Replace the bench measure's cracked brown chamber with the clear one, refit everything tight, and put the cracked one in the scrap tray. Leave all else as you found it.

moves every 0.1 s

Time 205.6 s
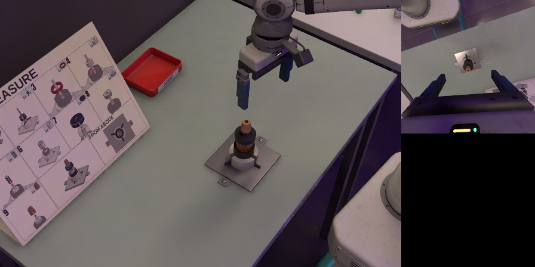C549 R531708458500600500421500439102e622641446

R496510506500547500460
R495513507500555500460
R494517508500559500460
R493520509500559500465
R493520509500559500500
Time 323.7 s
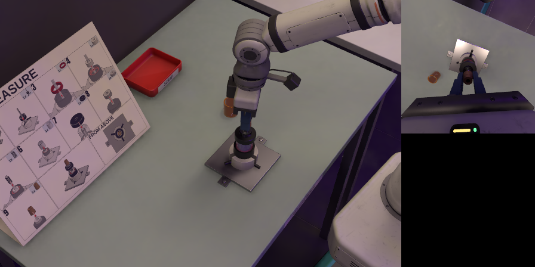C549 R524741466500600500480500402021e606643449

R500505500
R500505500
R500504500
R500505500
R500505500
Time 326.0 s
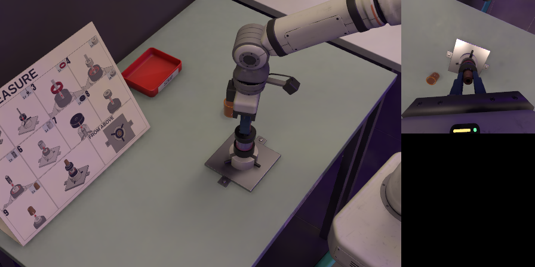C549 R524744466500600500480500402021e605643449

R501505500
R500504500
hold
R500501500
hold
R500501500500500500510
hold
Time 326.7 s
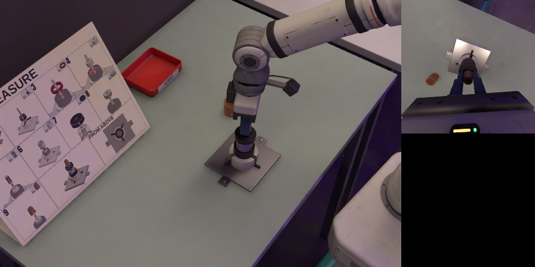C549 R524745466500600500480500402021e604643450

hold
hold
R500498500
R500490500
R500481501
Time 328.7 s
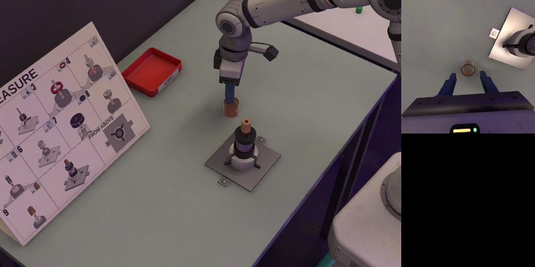C549 R518758506501600500480500402055e586651467

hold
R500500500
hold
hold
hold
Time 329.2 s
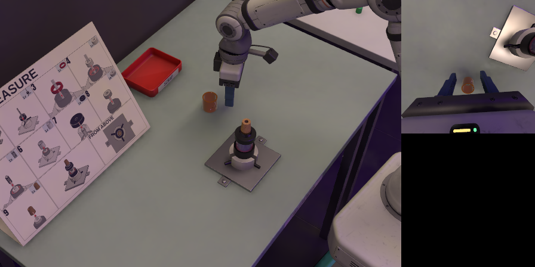C549 R518759506500600500480500402055e586651467

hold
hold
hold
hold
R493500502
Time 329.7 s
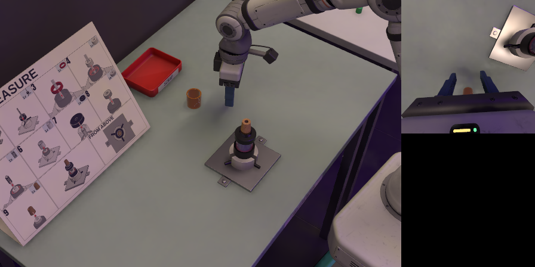C549 R518759506500600500480500402055e586651467

R484500505
R472500508
R464500510
R462500511
R464500511
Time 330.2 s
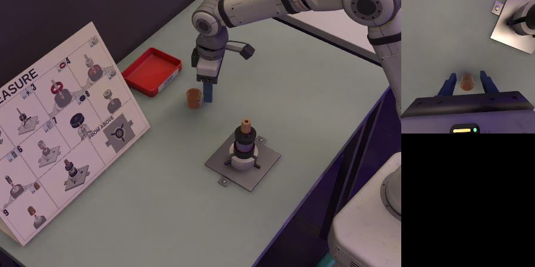C549 R503759509501600500480500402055e575658471

R472500509500500501500
R482500505
R492500502
hold
hold
hold
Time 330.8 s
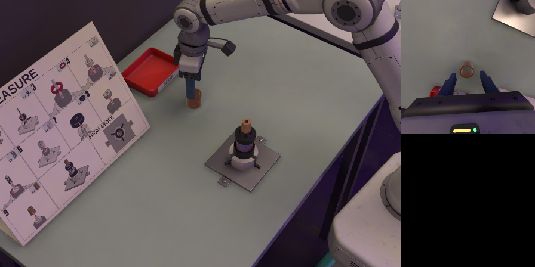C549 R494759512500600500480500402055e569662474

R500506501
R500513503
R500518503
R500519501
R501517500
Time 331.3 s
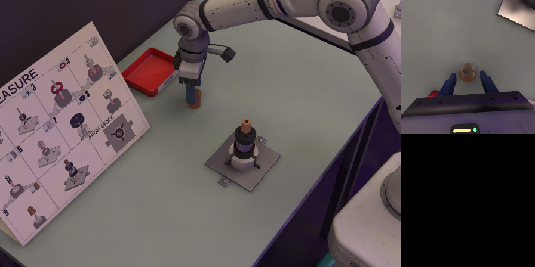C549 R494766513500600500480500402055e567665475

R500513500
R500507500
R500502500
hold
R501499500500500500478
R500500500
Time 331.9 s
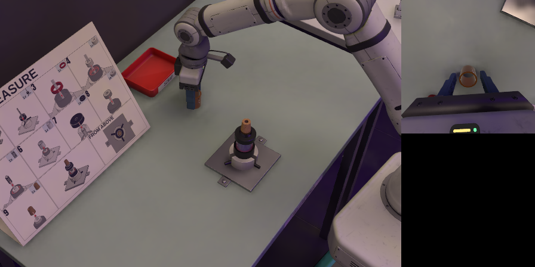C549 R494770513500600500480500402055e566666476

R500500500
hold
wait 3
R500499500500500500494
hold
hold
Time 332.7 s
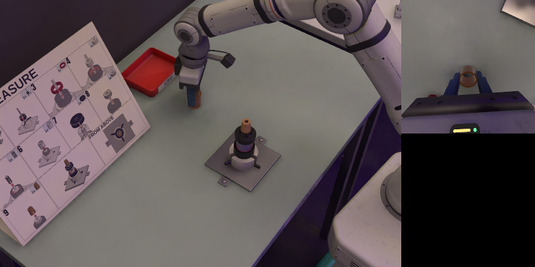C549 R494770513500600500480500402037e566666476

hold
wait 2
R500490500500501500500
R500479500500502500500
R497465503500505500500
R492459507500509500500
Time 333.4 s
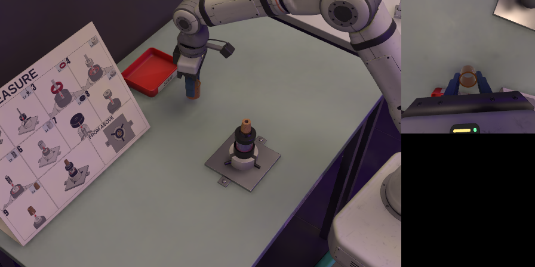C549 R493759514500600500474500403037e568664475

R482465517500511500500
R472477526500511500500
R463490533500510500500
R461498535500510500500
R464503532500511500500
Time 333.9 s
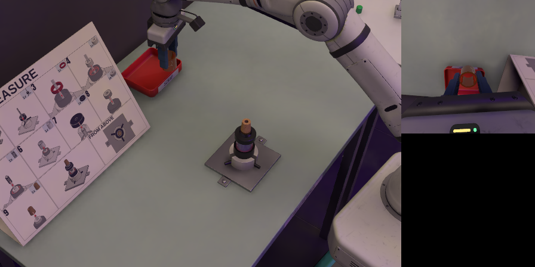C549 R476750528500600500456500410037e558676482

R469507527500510500500
R480512517500507501500
R491515509500504501500
R498510503
hold
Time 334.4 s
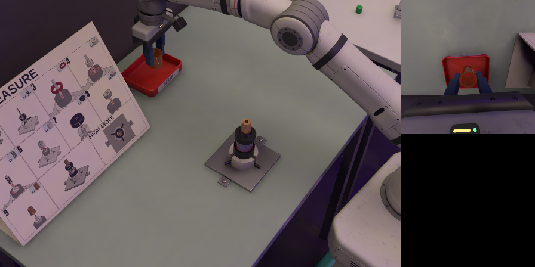C549 R469755534500600499448499415037e549691489

hold
hold
R500507503
R500515505
R500522505
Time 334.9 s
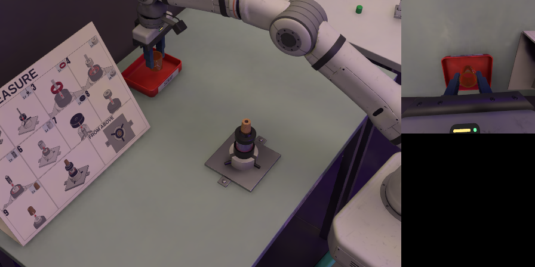C549 R469759536500600499448499415037e549692490

R500524502
R500520500
R501514500
R500509500
R500507500
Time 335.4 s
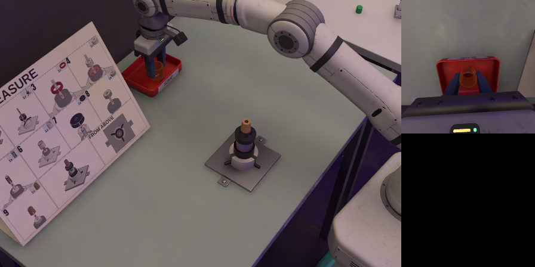C549 R469768536500600500448499415037e548694490

hold
hold
hold
R500500500500500500515
hold
hold
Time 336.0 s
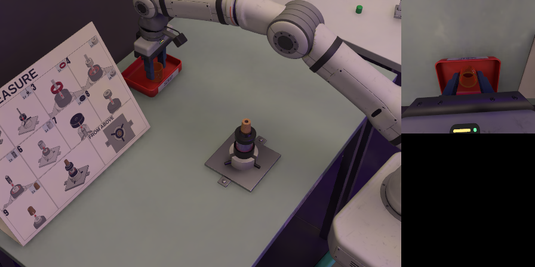C549 R469769536500600500448500415047e548695491

hold
R501498499
R501490499
R500479500
R500465500
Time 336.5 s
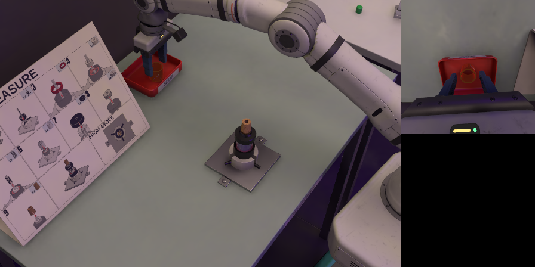C549 R469763536500600500448499415052e548693490

R503455498
R511451493
R519453488
R528459483
R534465479
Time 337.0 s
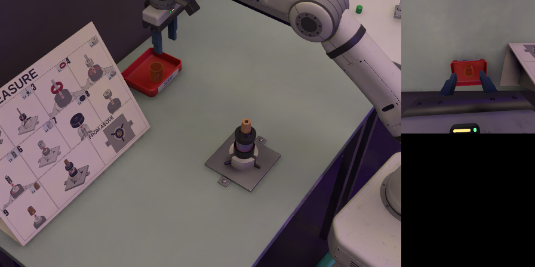C549 R478739531499600500448499415052e557679485

R536470478
R534474479
R526481484
R517487489
R507494495500500499500
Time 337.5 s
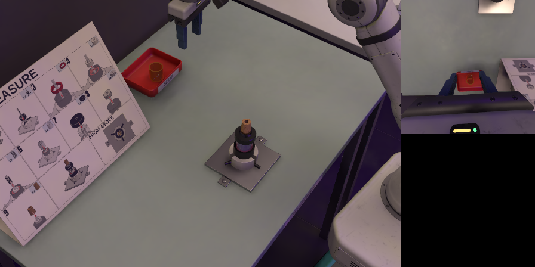C549 R492729522499600500448500415052e572662476

R502498499
hold
hold
hold
hold
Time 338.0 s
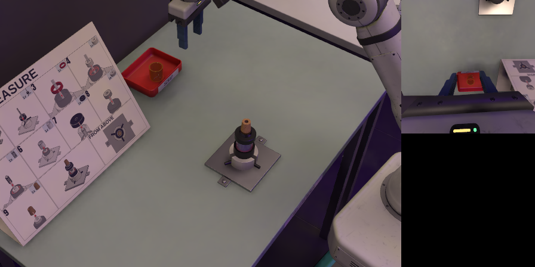C549 R492729522500600500448500415052e572661476

hold
hold
hold
hold
hold
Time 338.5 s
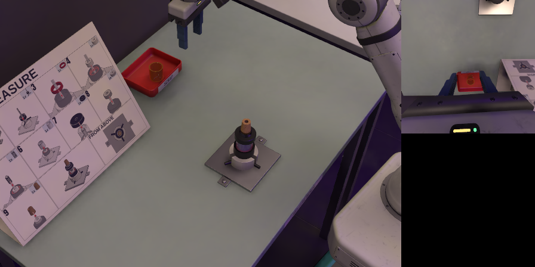C549 R492729522500600500448500415052e572661476

done
